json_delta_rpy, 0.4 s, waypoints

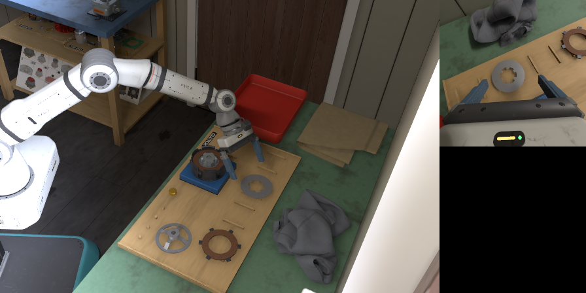R 815 31 92, 40 -43 -81, -74 -67 -1, 110. Base. Camera 683 -1056 1188, 3 73 -68, 100 1 5

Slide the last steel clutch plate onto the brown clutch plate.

{"arm": {"position": {"x": 34.9, "y": -13.4, "z": -35.0}, "rotation": {"roll": 3.4, "pitch": 2.8, "yaw": 0.0}}}
